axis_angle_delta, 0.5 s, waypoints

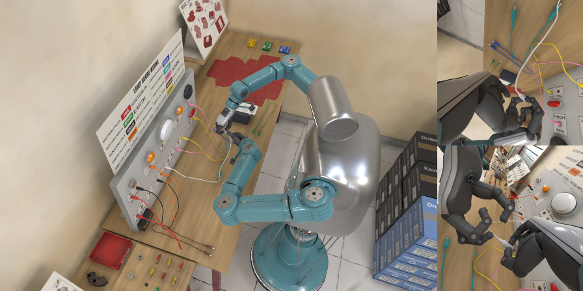R 493 -154 202, 1 0 -100, 50 87 0, 0, tips 18 36 106, 19 56 107, 7 45 63. L 454 -137 235, 87 -50 3, 34 62 71, 13, tips 17 -27 107, 17 -67 108, 6 -43 74. Base. Camera 190 825 1329, 20 -61 -77, -95 -32 0

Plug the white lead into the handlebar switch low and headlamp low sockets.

right position: 0.0 0.0 0.0; thumb: 0.1 1.2 -0.5; index: 0.3 -1.4 -1.1; middle: 0.0 0.0 0.0
left position: 3.0 -1.8 -2.3; rotation: -0.47 -0.88 -0.02 5.1; thumb: 0.0 0.0 0.0; index: 0.0 0.0 0.0; middle: 0.0 0.0 0.0
base: 0.0 0.0 0.0
